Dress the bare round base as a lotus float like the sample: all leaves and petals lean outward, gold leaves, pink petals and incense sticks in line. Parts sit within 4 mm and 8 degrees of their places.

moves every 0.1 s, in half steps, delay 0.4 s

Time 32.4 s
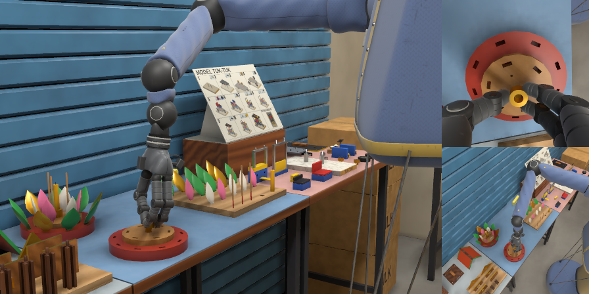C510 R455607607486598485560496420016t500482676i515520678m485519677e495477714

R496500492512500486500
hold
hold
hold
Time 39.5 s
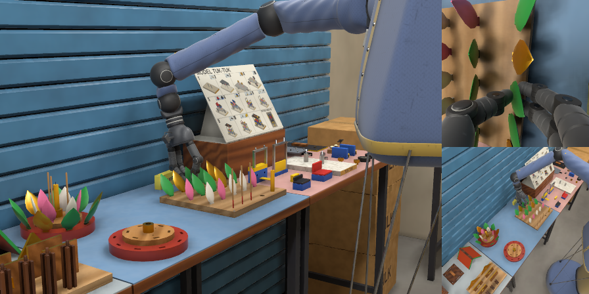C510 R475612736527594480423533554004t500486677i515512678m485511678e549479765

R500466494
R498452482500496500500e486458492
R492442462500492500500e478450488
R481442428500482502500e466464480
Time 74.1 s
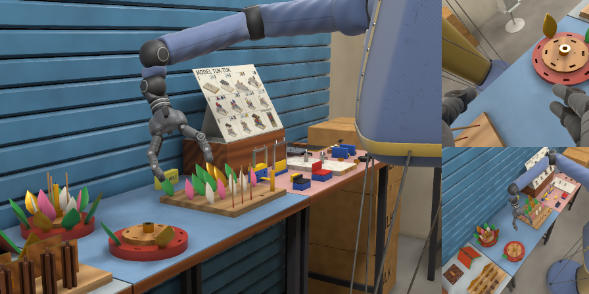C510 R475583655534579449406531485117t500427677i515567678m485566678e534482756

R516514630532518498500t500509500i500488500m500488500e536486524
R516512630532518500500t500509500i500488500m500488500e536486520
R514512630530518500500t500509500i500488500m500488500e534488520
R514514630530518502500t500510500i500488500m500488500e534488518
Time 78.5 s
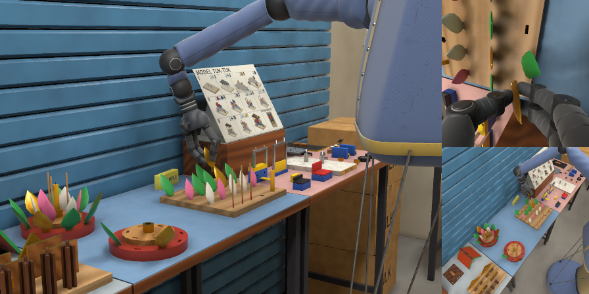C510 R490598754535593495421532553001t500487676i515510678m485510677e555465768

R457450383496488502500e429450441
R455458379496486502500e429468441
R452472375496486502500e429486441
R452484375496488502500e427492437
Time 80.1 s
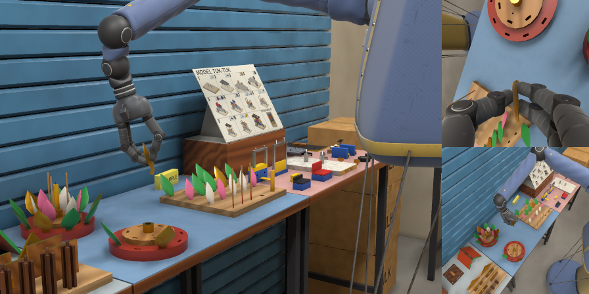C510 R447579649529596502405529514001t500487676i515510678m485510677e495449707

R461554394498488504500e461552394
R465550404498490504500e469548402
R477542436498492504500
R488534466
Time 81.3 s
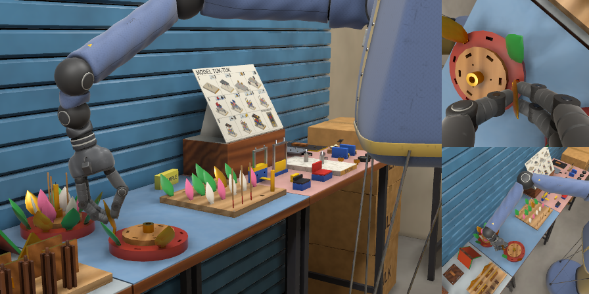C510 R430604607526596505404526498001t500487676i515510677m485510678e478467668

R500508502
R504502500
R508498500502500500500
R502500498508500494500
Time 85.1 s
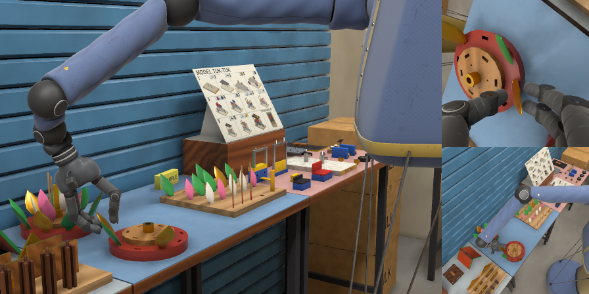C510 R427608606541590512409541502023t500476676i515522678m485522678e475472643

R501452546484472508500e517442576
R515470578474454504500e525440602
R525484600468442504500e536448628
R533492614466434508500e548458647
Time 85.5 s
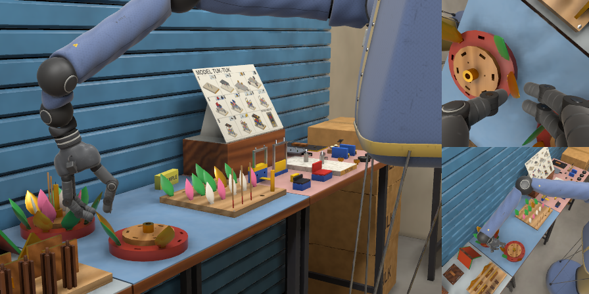C510 R422599607527595512404527501023t500476676i515522678m485522678e476462654

R537496618464428510500e558466651
R539498622464424514500e566474649
R537498622466424518500e572478639
R538500626468424522500e580482635
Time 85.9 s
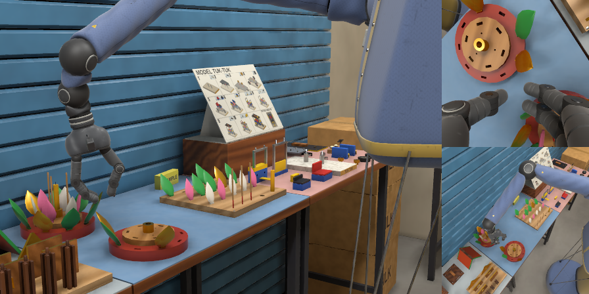C510 R425593624518598502409518462023t500476676i515522678m485522678e485446684

R540502626470424524500e584490627
R537502622472426526500e583494613
R535502614476432528500
R533502610478434530500e585520603
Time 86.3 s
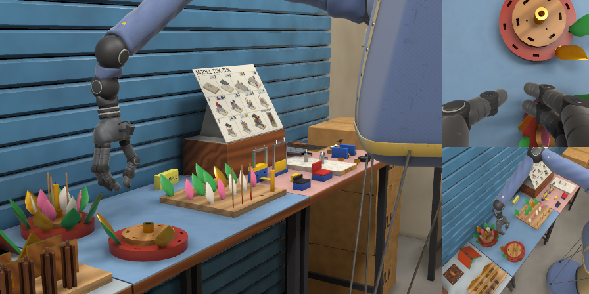C510 R432593646511599488438497422023t500476676i515522678m485522678e497440707

R533504606480436532500e591540607
R533506610480436534500e595550603
R533508610482438538500e595556593
R533508608482438540500e595554583
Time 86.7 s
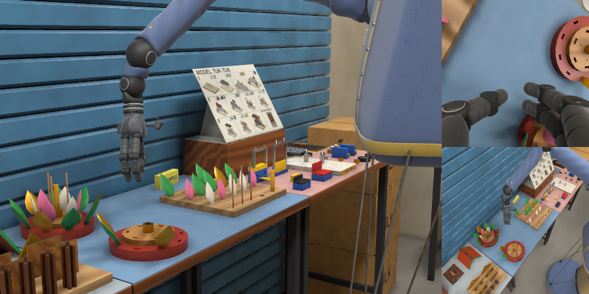C510 R440594672503596472490472404023t500476676i515522678m485522678e515437732

R529508598486444538500e589564573
R525508586488452536500e579572561
R521516562492466526500e555564541
R512522536496480516500e532554526
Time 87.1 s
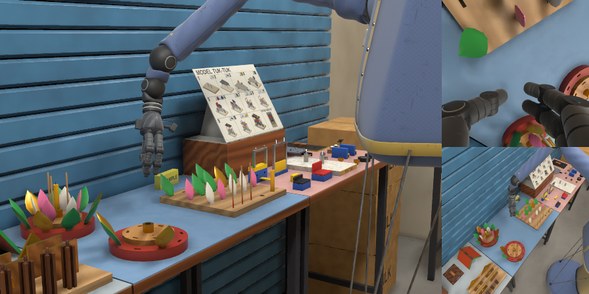C510 R446595695495591458542464417023t500476676i515522678m485522678e536446753

R504516514498490508500
hold
hold
hold
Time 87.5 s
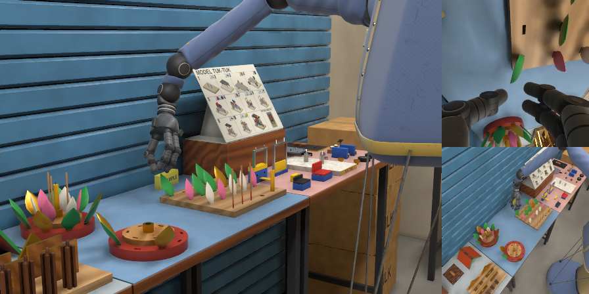C510 R452598714490585448576472441023t500476676i515522678m485522678e554458766

hold
hold
hold
R500496496
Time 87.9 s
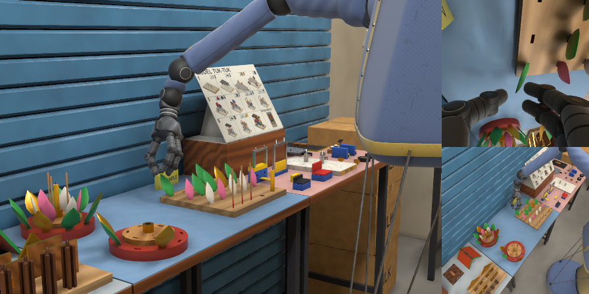C510 R452600716489584446579475444023t500476676i515522678m485522678e555462768

hold
hold
hold
R504504496500500498500t500504500i500496500m500496500
R508514494496500494500e488526498
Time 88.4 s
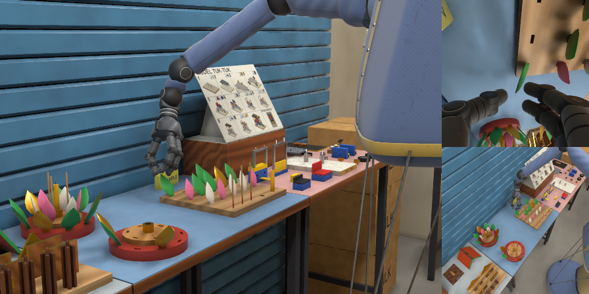C510 R452600716489584446579475444023t500476676i515522678m485522678e555462767

R512526490494500490500m500496500e486546498
R516534488492500486500t500501500i500500501m500499500e482556496
R518536486490500484500t500505499i500497499m500496499e478558494
R516532486490500486500t500504500i500496500m500496500e478554494
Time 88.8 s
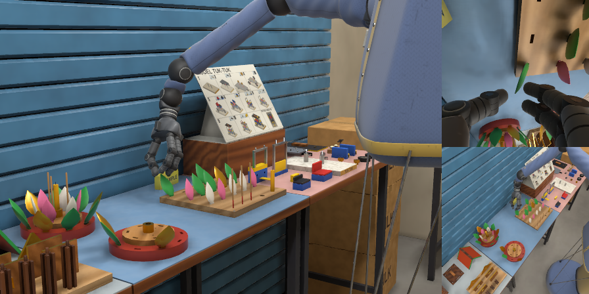C510 R453602715491583445578472445018t500479676i515520678m485519678e554463767

R514526490492500490500i500495500e482544494
R512518492494500492500t500503501m500497501e486534490
R508506494t500503501i500501501m500496501e490522496
Rt500504500i500501500m500496500
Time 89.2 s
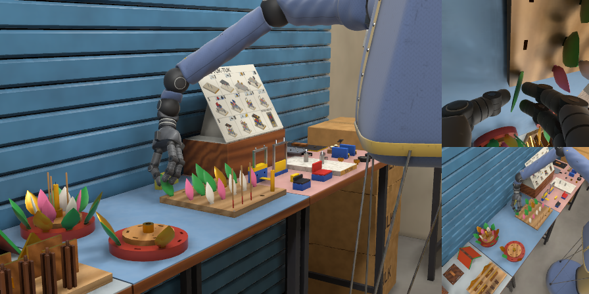C510 R456610713499580440575461447011t500483676i515517677m485516677e552474767

R502498498t500505500m500494500
Rt500502499i500498499m500498499
Rt500506497i500494498m500494497
Rt500510495i500490497m500490496
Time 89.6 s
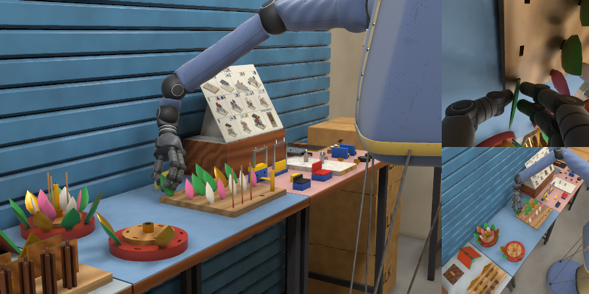C510 R458612712502578437573456448006t500486677i515516678m485513679e551478766

Rt500513494i500489496m500489495
R500488498
R500478498e502506502
R500470498m500489496e508510506
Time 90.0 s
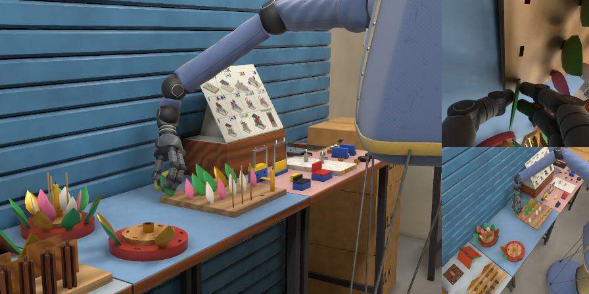C510 R458612712502578437573456448003t500488676i515515678m485512678e551478766

R502466496e508506506
R498456478e504496502
R491450452498502502500e502490502
R485464416496502504500e492500496
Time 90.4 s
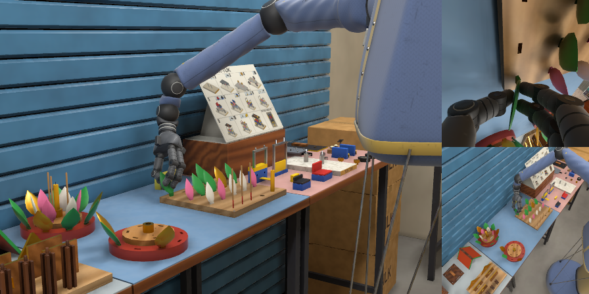C510 R457610712502578438573456448002t500488676i515514677m485511678e551478766

R479478386496502504500
R474486372496502506500
R474488370494504506500
R476490370494506508500e468524484
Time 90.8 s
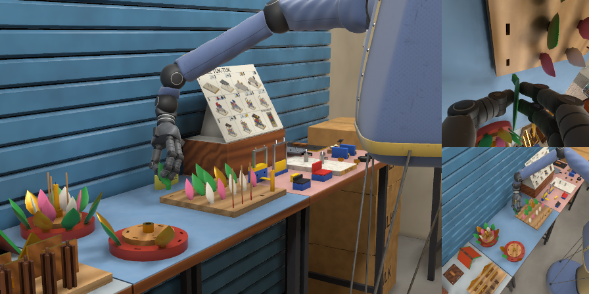C510 R456602705500578437573457447001t500489676i515514677m485511678e554477768

R476490370494504508500
R474492370494504508500
R474496370494506508500
R474500368494506508500e448532465
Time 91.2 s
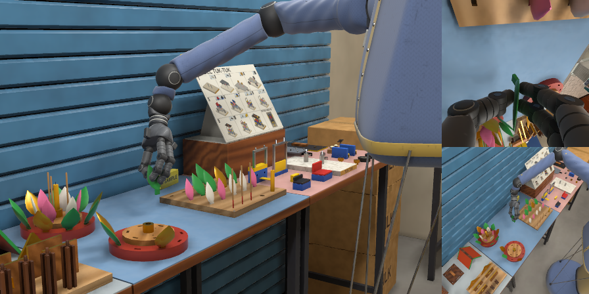C510 R450599679496576435574458447001t500489676i515514677m485511678e549480765

R474504370494504508500
R477508378494504506500
R481512394494504506500
R487518426e466532468
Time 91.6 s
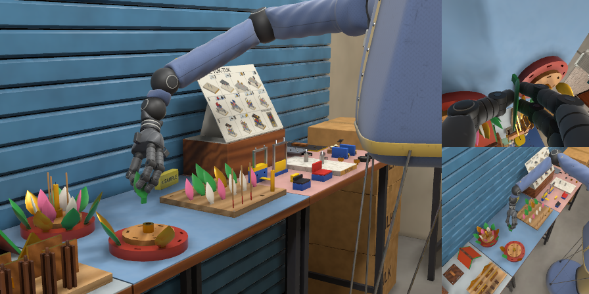C510 R444598652491573432574460446001t500489676i515514677m485511678e540485760

R494524460498502504500e480524480
R498518484
hold
hold
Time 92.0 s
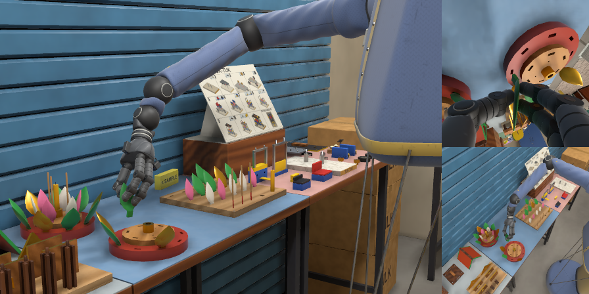C510 R438601628487570430575461447001t500489676i515514677m485511678e529492751

hold
R502506496502496504500
R502514496504492506500
R502514496
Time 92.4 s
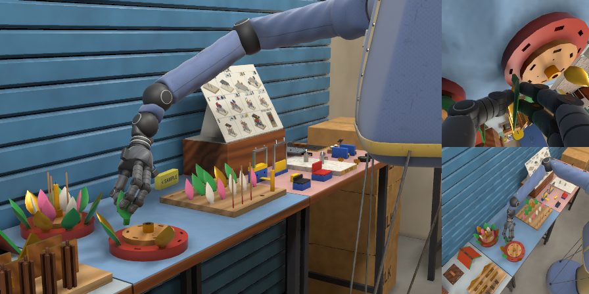C510 R437604625486570430575462446001t500489676i515514677m485511678e526495749

R502508498
R506502500
R508500500
R500500498502500490500
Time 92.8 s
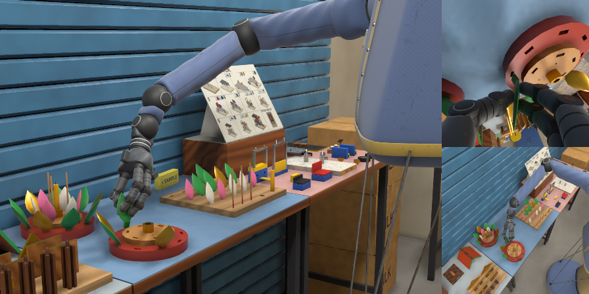C510 R437606624486571430578464448001t500489676i515514677m485511678e525495748

R492504496502500478500
R484506494502498474500
R484508496504498474500m500488495
R492502496504500484500
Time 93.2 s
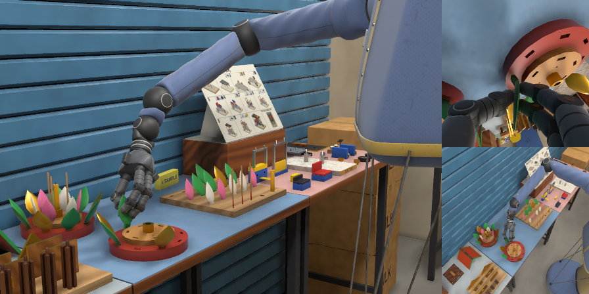C510 R438607625486571430578464448001t500489676i515513677m485511678e526495748

R498498498
hold
hold
R502502498
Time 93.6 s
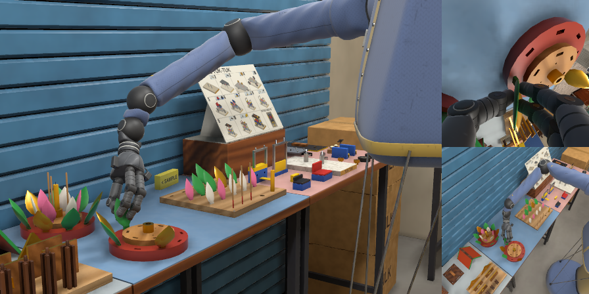C510 R435609624500573431570451448001t500489676i515513677m485511678e518495741

R500508498t500508497i500493498m500491496
R502510498t500503499i500498499m500497499
R502506498t500499500i500501500m500501500
Rt500498500i500502500m500502500
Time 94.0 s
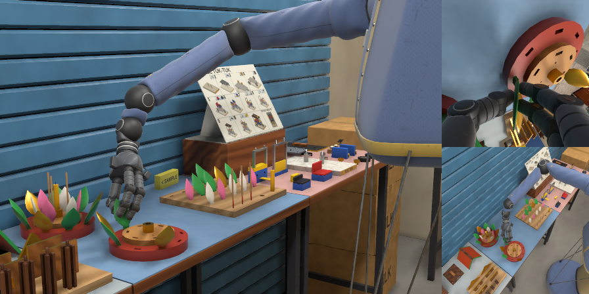C510 R435609624500573432570451448001t500489676i515513677m485511678e517495740

Rt500497500i500503500m500503500
Rt500496500i500504500m500504500
Rt500491500i500508500m500510500
Ri500505500m500508499
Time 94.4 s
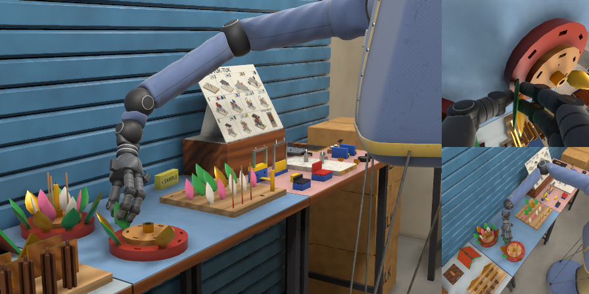C510 R435611624500573432570451448004t500487676i515515678m485512679e517496740

hold
R500496498
R498488500502500504500t500499500m500501500
R494478504506500508500e498478502
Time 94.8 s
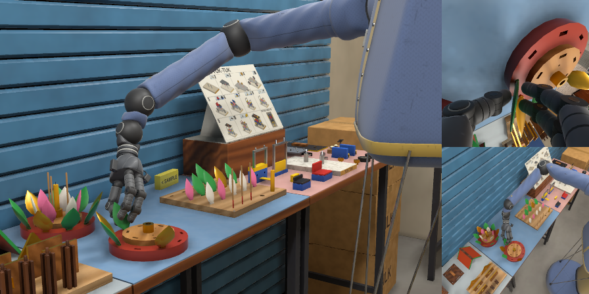C510 R435611624500573432570451448016t500481676i515520678m485518679e517496740

R490466508510500512500
R488456508512500516500
R484448512516500518500
R486444518518500518500
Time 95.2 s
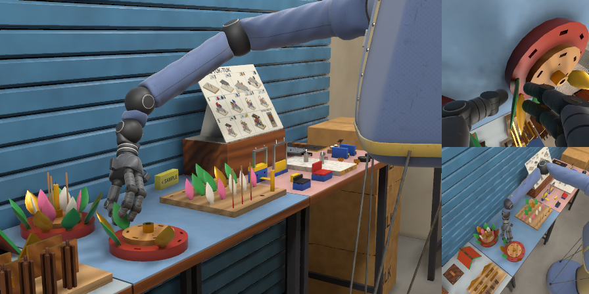C510 R435610625499574432571453447023t500477676i515521678m485522678e517495740

R497446542514498512500
R511452570510498504500e532452532
R529470596508498498500e545458541
R541486610510496496500
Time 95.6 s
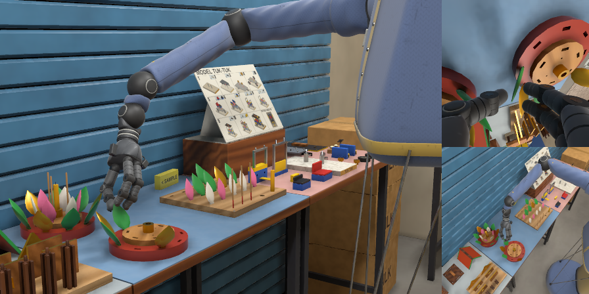C510 R431601628490579440575467443023t500477676i515521678m485522678e518487742

R547496615510496494500
R547496613510496494500
R545496615512496496500e552474535
R545498615512496496500e550474531
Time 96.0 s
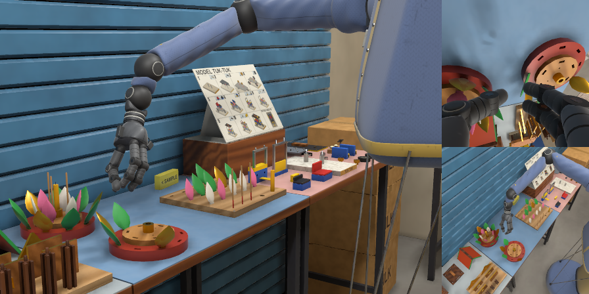C510 R435593645488583446577473442023t500477676i515521678m485522678e525477749

R545498613510496494500e548478529
R547500615510496494500
R547502617512496494500
R547500617512496494500
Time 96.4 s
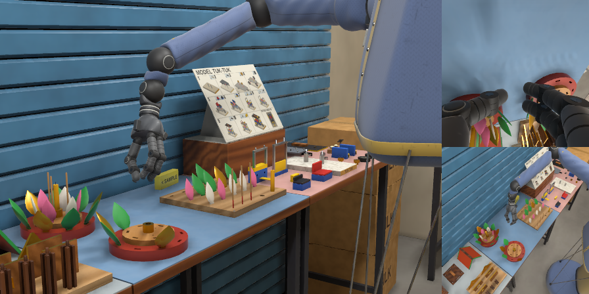C510 R445593670492587452578476442023t500477676i515521678m485522678e538472759

R547500615512496494500e540482520
R545502615512496494500e540496520
R545504615512496494500e540512520
R547506617512496494500
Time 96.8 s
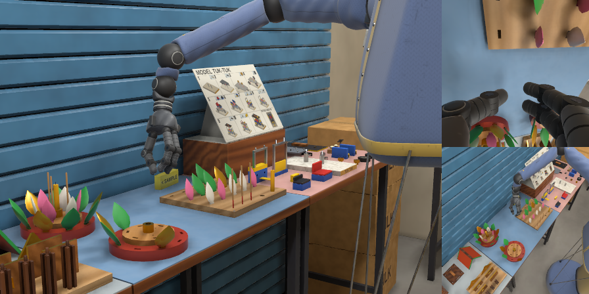C510 R455593695496591458578477442023t500477676i515521678m485522678e551468766

R547504615512496494500
R547508615512496494500e532516514
R543506609512496494500e530518514
R541508602510496494500e522512510
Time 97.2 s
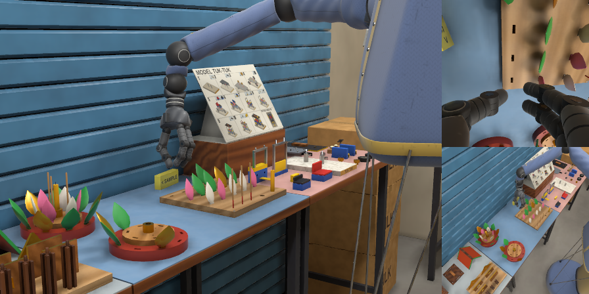C510 R465594720500594465579478443023t500477676i515521678m485522678e562467771

R529516574508496496500e504508502
R519522546e496506500
R508516518
hold
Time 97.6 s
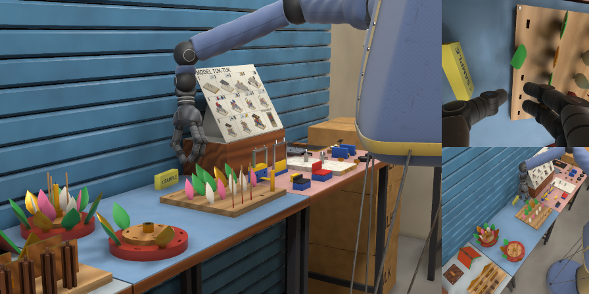C510 R476597747505596472580480443023t500477676i515521678m485522678e572469775

hold
R502496498502500500500
R502498498t500504500i500497500m500497500
R506504494500500496500i500496500m500496500
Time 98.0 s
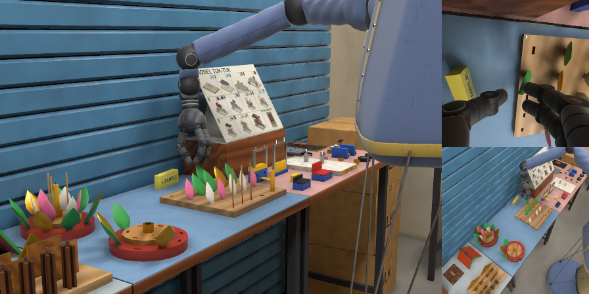C510 R478600753506596474580480444023t500477676i515521678m485522678e573470775

R510512492496500494500t500504500m500496500
R516524488492500490500t500501500i500499500m500499500
R520532486490500486500t500506498i500497499m500496499
R520534484490500484500t500502500i500499500m500499500
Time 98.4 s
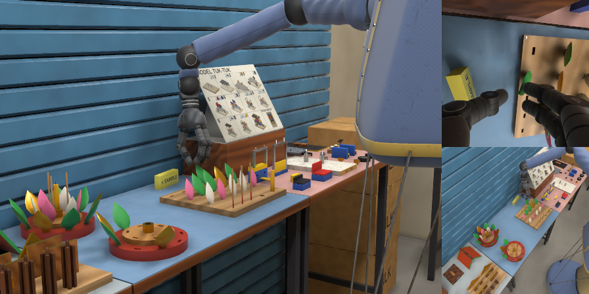C510 R478601753506596474580480444020t500478676i515520678m485521678e573470775

R520532486492500484500t500505498i500497499m500496499
R516524488494500488500t500502501i500497501m500497501
R512516492494500492500t500503501m500497501
R506506496i500497501m500497501
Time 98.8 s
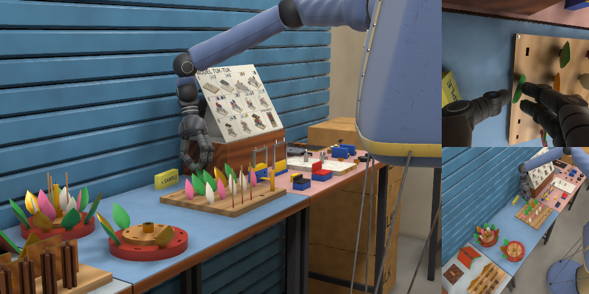C510 R481607751514594468578470445012t500483676i515517677m485517677e568472773

Rt500504501i500495500m500495500
R502496496t500505500i500499500m500494500
Rt500502499i500498499m500498499
Rt500507496i500494497m500495497
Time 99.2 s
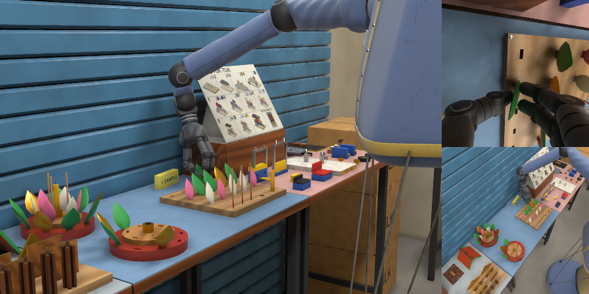C510 R484612749522591464575461447007t500486676i515515678m485514678e561476771

R502498498t500511494i500490496m500491495
Rt500513494i500489496m500490496
Rm500490496
R500492498
